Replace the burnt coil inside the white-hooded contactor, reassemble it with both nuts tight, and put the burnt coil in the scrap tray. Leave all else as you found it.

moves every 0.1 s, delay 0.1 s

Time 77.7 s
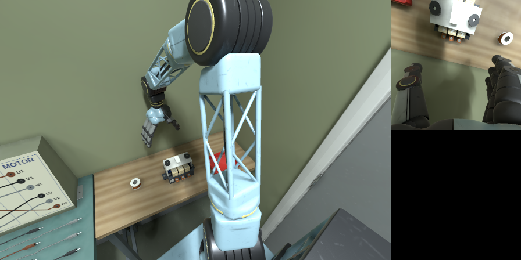C541 R456647414500600500418500442152t500408676i530590678m500590678r470590678e511513335

hold
Ri500503499r500503499
Ri500513494r500513494
Ri500520490r500520490
Ri500528483r500528483
Ri500521485r500521485
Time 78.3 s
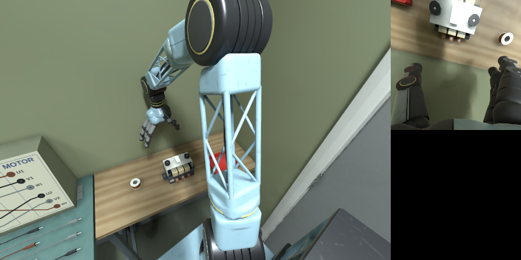C541 R456647414500600500418500442152t500408676i530606671m500590678r470606671e511513335

Ri500511491r500511491
Ri500505496r500505496
hold
Ri500507494r500507494
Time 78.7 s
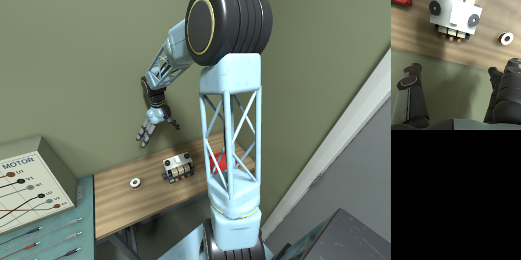C541 R456647414500600500418500442152t500407676i530619662m500590678r470619662e511513335

R501500498500503500500t500504500m500497500
R503499496500507500500t500507500m500493500
R506499491500516500500t500510500m500490500
R509499487500526500500t500510499m500490499
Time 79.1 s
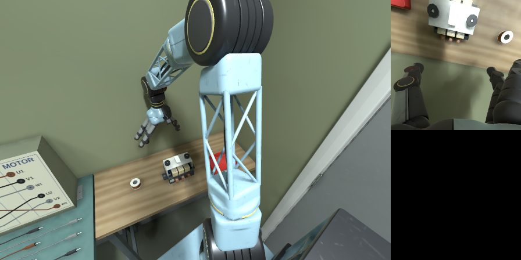C541 R457646413500600500415500447148t500413676i530624657m500584679r470624657e511513335

R511499483500536500500t500510499m500490499
R512498481500541500500t500508500m500490500
R513498481500544500500t500506500m500490500
R513498482500544501500t500506500m500489500
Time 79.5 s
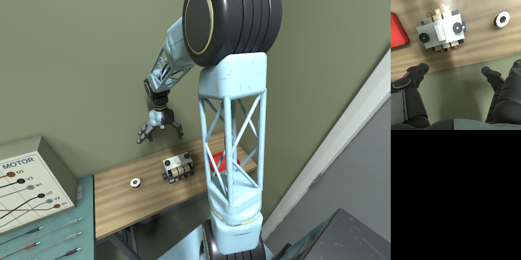C541 R461646406500600500400500495124t500424676i530625657m500571678r470625657e510510327

R512498485500545500500t500507500m500489500
R511498486499545500500t500508500m500489500
R510498488499545500500t500508499m500489500
R509498490500544500500t500508500m500488500
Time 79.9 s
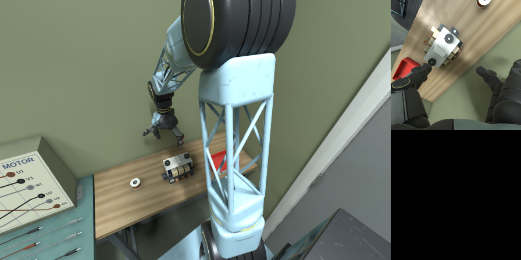C541 R466645400500600500417500555103t500431676i530625657m500558678r470625657e510508319

R508499491500544500500t500508500m500488500
R507499493500544500500t500509500m500488500
R507499495499545500500t500510500m500489500
R506499497499545500500t500510500m500489500
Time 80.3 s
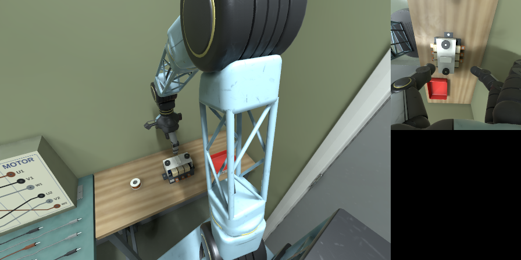C541 R469645397500600500465500594080t500441676i530625657m500544678r470625657e510506314

R504500498500542500500t500509500m500488500
R503501499500538500500t500509500m500495500
R502501500500530500500t500510500m500495500
R502501501500521500500t500511500m500496500
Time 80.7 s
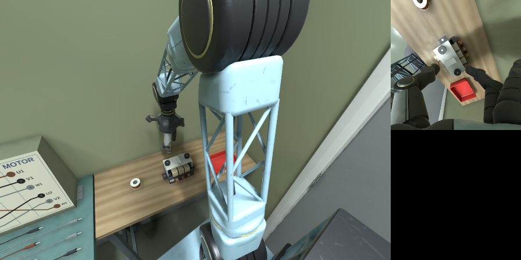C541 R471645396500600500521500598059t500451676i530625657m500533678r470625657e510506312

R501503501500511500500t500512500
R500504500t500512500m500498500
R500504500t500505499i500499501m500492498r500499501
Rt500516495i500496503m500474491r500496503
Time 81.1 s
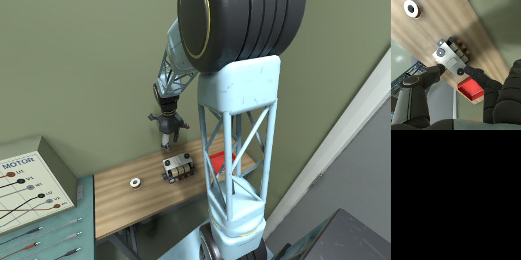C541 R471646396500600500535500594042t500464676i530625657m500529678r470625657e509506313

R500501500t500503500i500500499m500501501r500500499
Rt500501501i500502498m500509503r500502498
Rt500497502
hold
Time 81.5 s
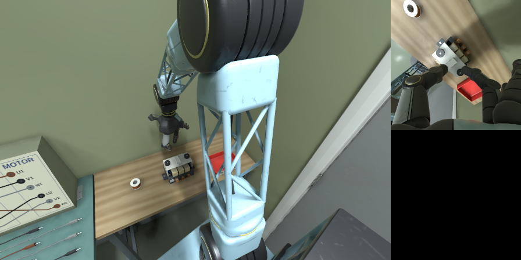C541 R471647396500600500535500594034t500469675i530624657m500526678r470624657e509506313

hold
R501500500500501500500m500501500
R502501500500504500500
R503503500500510500500
R506505500500519500500
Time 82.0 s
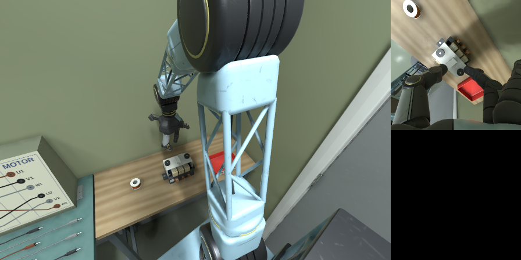C541 R471647396500600500537500593038t500468676i530625656m500529678r470625656e509506313

R510507499500527500500
R513508499500534500500
R514508500500539500500
R514508500500541500500
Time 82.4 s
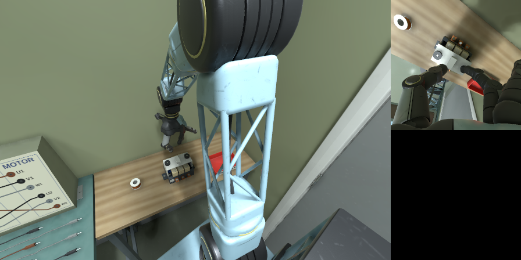C541 R475649396500600500566500575038t500468676i530625656m500529678r470625656e509506314

R514509499500541500500
R515510499500541500500
R515510500500541500500
R514509500500540500500
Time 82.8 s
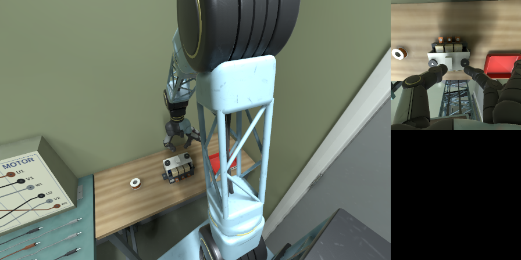C541 R481653396500600500596500527038t500468676i530625656m500529678r470625656e508507314

R514509499500540500500
R513509499500537500500e502501503
R512509500500533500500e502501504
R509508501501524500500
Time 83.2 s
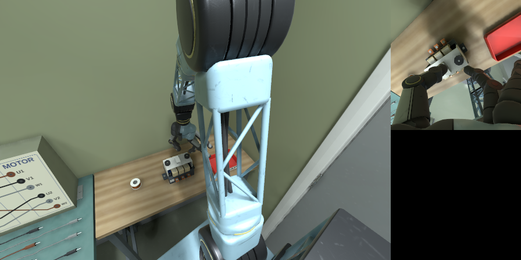C541 R486657395500600500596500472038t500468676i530625656m500529678r470625656e508507316

R505507500500515500500
R502506499500507500500
R501505500
hold
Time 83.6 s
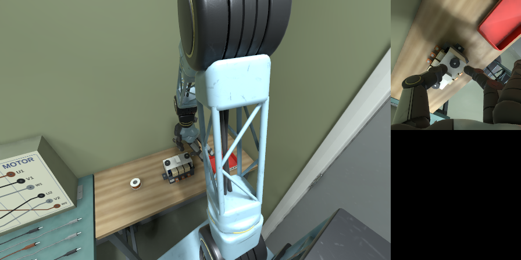C541 R489660395500600500586500449038t500468676i530625656m500529678r470625656e508507317

R500502500
hold
hold
hold
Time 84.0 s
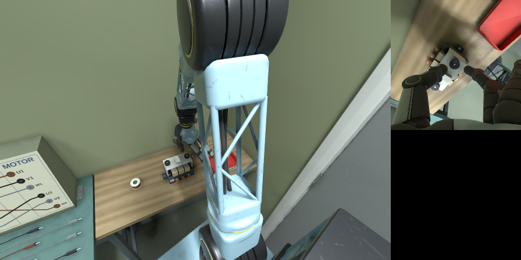C541 R489661395500600500586500449038t500468676i530625656m500529678r470625656e507508318

R500502500500505499500
R499504500500511499500
R498505501499514499500
R499504501499514500500
